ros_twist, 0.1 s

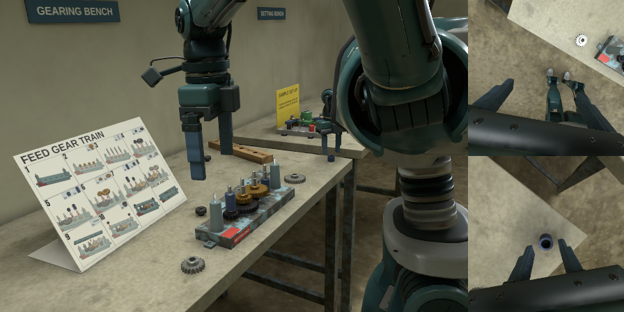R 223 -656 44, 0 0 -100, -83 -56 0, 43. L 324 261 307, 0 0 -100, 0 -100 0, 110. Base. Camera 97 792 492, 32 -90 -30, -94 -32 -6

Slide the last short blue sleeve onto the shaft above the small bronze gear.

right_twist: {linear: {x: -0.002, y: 0.003, z: -0.057}, angular: {x: 0.00, y: 0.00, z: 0.00}}
right_gripper: {position: 0.043}
left_twist: {linear: {x: 0.000, y: 0.000, z: 0.000}, angular: {x: 0.00, y: 0.00, z: 0.00}}
left_gripper: {position: 0.110}
cmd_vel: {linear: {x: 0.000, y: 0.000}, angular: {z: 0.00}}
